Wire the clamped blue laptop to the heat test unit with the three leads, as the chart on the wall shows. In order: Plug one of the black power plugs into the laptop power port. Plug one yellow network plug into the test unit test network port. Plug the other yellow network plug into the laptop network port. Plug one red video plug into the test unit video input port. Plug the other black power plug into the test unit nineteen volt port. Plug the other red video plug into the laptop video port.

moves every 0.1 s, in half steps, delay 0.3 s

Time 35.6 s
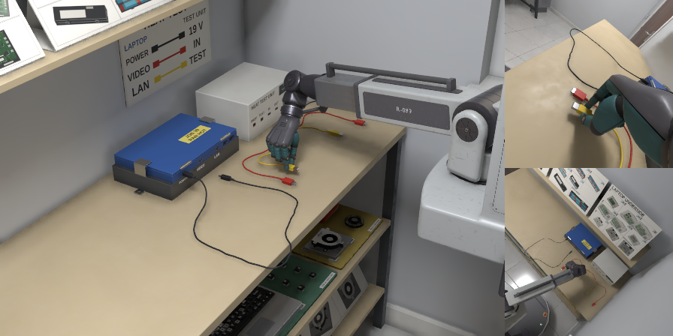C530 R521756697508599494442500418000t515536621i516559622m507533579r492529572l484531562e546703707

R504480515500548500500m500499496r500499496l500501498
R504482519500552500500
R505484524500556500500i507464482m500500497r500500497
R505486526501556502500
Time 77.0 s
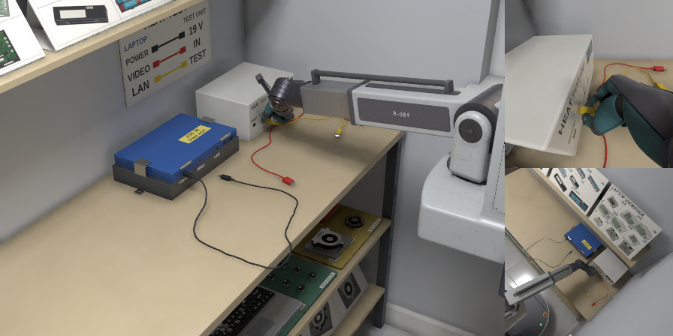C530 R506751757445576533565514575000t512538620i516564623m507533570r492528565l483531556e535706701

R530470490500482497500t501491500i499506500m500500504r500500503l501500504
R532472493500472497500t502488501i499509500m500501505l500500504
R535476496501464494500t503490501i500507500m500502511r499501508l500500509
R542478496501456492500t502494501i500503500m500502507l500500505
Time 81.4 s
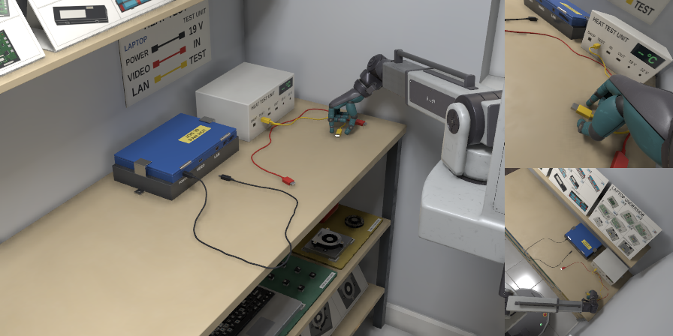C530 R564762757493597475404501528014t515524622i515569623m507536587r491531579l482532570e600708741

Rt501514495i502487497m500499497r500499497l501500498
Rt500502500i500502500m499500500r500500499l501500500
Ri500499500l500500501
Rt500507498i501490498m500500499r500500498l500500499
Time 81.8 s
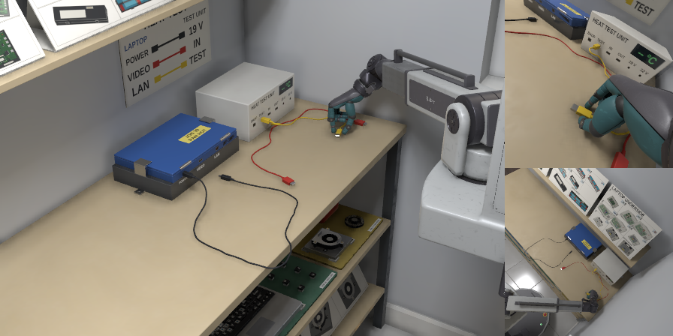C530 R563761757493597475404500528004t515530622i516563622m507536587r491531579l482532570e599708741

Rt502520491i503476492m501498496r500499496l501499497
Rt504532483i506467485r500499496l502499496
Rt505533481i507466483m500498496r500499496l502500496
R498496501t506535481i508464481m500498496r500499496l502500496
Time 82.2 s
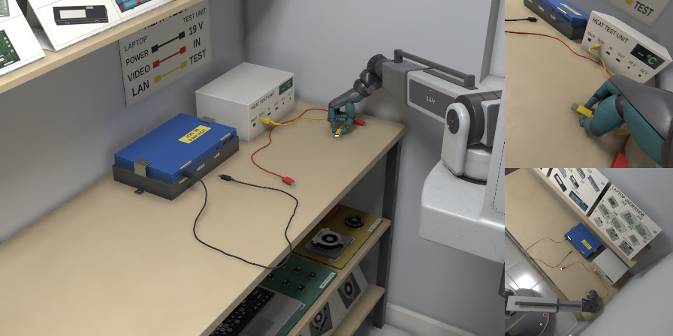C530 R563761757493597475404500528000t515533622i516560622m506536586r491531577l482532570e599708741

R497478500m500499496r500499496l501499496
R495460496500502500500m500499496r500499496l501499496
R492448493502512499500m500499496r500499496l500499496
R488444487502526499500m500499496r500499496
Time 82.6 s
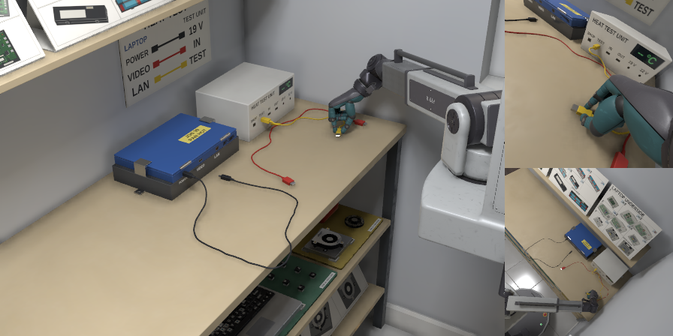C530 R563761757493597475404500528000t515535621i516558622m507533580r492530573l483531564e599708741

R476438478504536499500m500499496r500499496l500500498
R464436469506542498500m500500496r500500496
R448442457506548498500
R432456443505552496500m500501498r500500497l501501499
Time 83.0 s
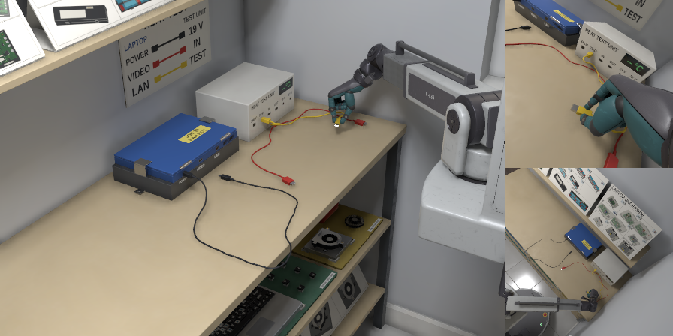C530 R562750755491597476407501538000t514535621i516558621m507532575r492529568l483530559e599699736

R422474433505554496500
R418488431505554496500
R419496429503556498500
R417500427502556499500
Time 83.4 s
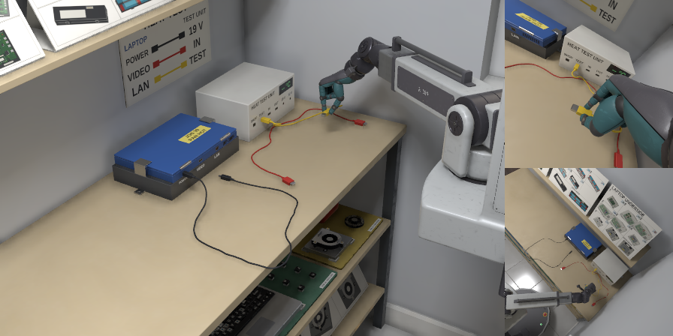C530 R551738746487598484426501567000t514535621i516558621m507532571r492529565l483530557e589688715

R417502427500556500500
R421500429500556503500
R425500427499554506500
R425502424499554506500
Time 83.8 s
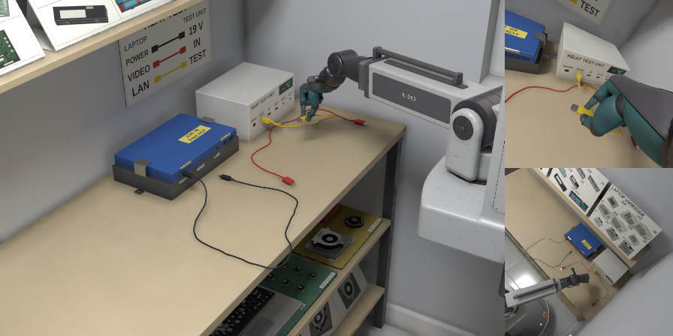C530 R533737731485599493460500591000t514535621i516558621m507533571r492528565l484531556e570686690

R426504425499556508500
R428508424499556508500
R436520428500552507500
R442530436500548507500
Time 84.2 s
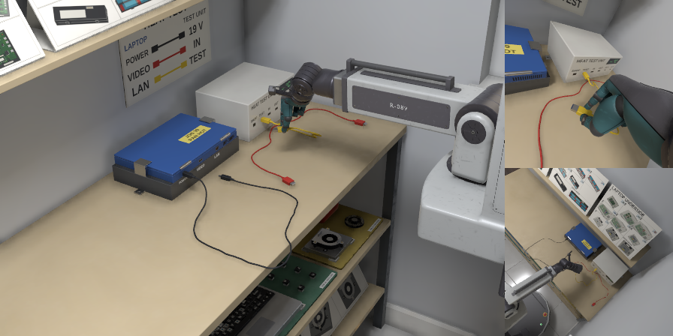C530 R517737714481598500499500600000t514535621i516558621m507533571r492528565l483531556e550686672

R453536451499542506500
R463536460498534501500
R473530470497522500500t508535480m500500499r500501498l500500501
R481524482498510501500
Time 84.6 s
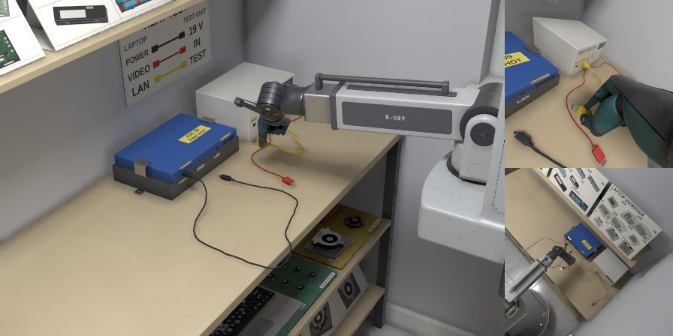C530 R502741699477597510538500592000t514535621i516558621m507533571r492528565l483531556e529690657

R491514494
hold
R500500503499500498500
hold
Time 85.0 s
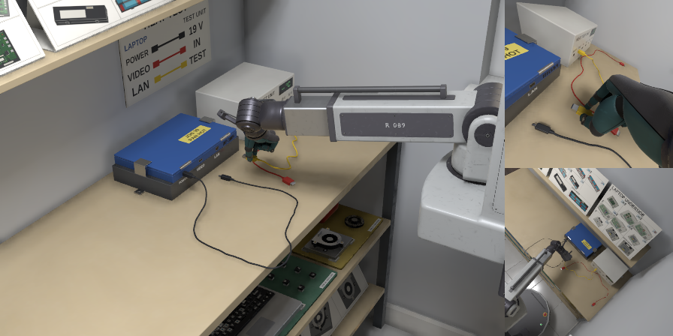C530 R496747692478596514554500584000t515535621i516558621m507533570r492529564l483531556e518696651

hold
hold
hold
hold
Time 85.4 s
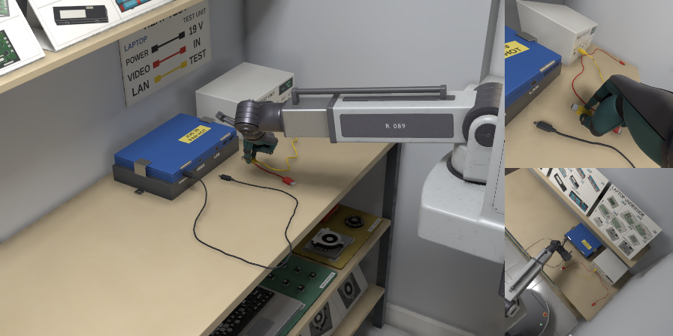C530 R495748692478597514554500584000t515535621i516558621m507533570r492529564l483531556e518696651

R502498503
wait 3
R484500515
R466502528
R455502534
R454500535
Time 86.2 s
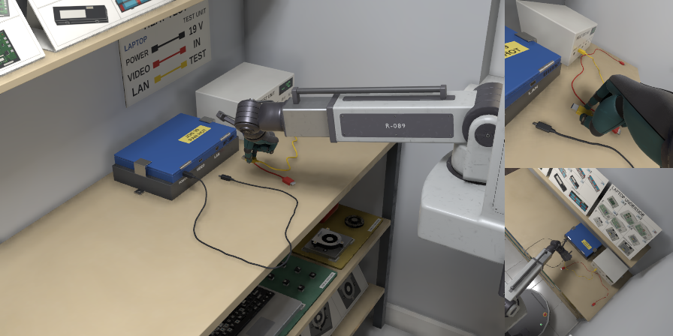C530 R496748692478597514554500584000t515535621i516558621m507533570r492529564l483531556e518696651

R457500532
R465500526
R476500521
R484500515
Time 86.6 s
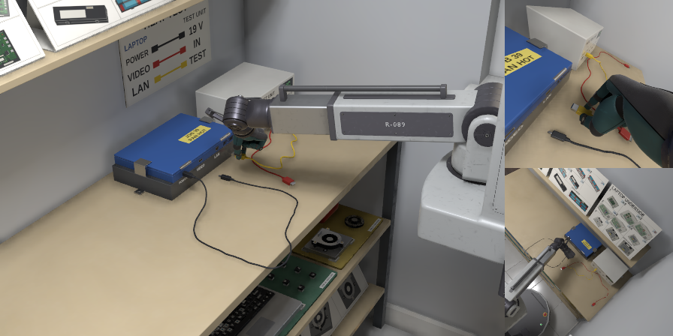C530 R487748698479597514554500584000t516535621i516558621m507533570r492529564l483531556e509696657

R492500509
hold
hold
hold
